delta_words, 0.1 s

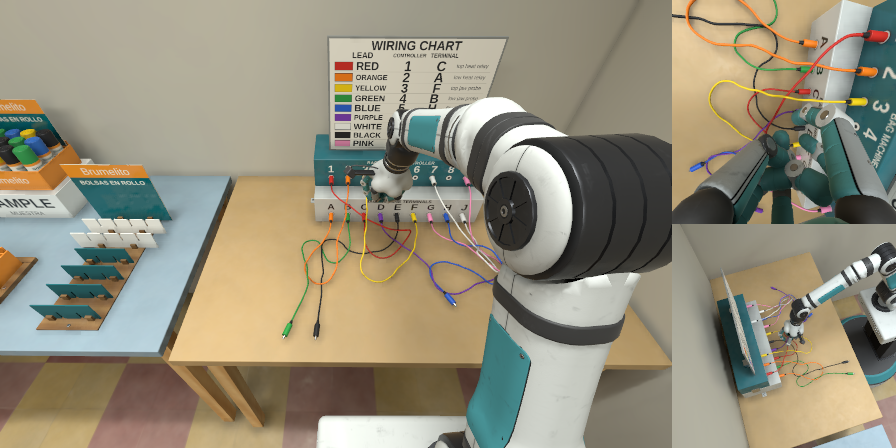R 117 535 617, -10 96 27, 77 -10 63, 27, tips 0 25 105, 27 -9 147, 16 23 147, 4 -11 125, 23 9 79. Base. Head 0 45. Camera 1557, 0 71 71, 100 0 0

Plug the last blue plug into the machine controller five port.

R right 17 down 1 near 35 tipnear 1 ccw 14 open 8t500503495i500499501m500500500r508494488l498498513
